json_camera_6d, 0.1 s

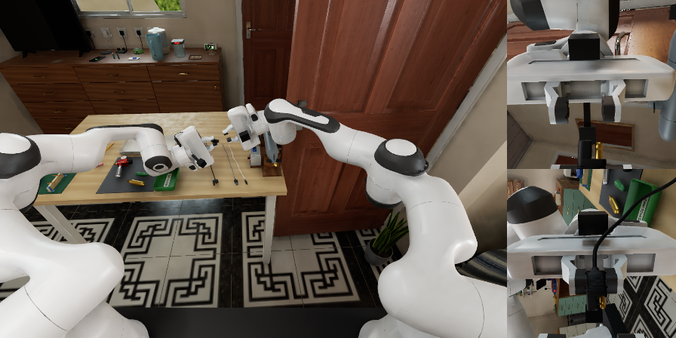R -104 -134 936, -93 37 4, 27 61 75, 30. L -167 -112 946, 92 -39 2, 25 61 76, 16. Camera 742, 0 -75 -66
{"right": {"position": [-0.104, -0.134, 0.936], "rotation": [-0.257, -0.702, 0.665, 0.274, 0.607, 0.746], "gripper": 0.030}, "left": {"position": [-0.167, -0.112, 0.946], "rotation": [0.306, 0.692, -0.653, 0.246, 0.605, 0.757], "gripper": 0.016}}

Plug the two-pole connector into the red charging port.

{"right": {"position": [-0.059, -0.140, 0.913], "rotation": [-0.261, -0.700, 0.664, 0.312, 0.590, 0.745], "gripper": 0.030}, "left": {"position": [-0.165, -0.111, 0.949], "rotation": [0.314, 0.673, -0.669, 0.232, 0.629, 0.742], "gripper": 0.000}}
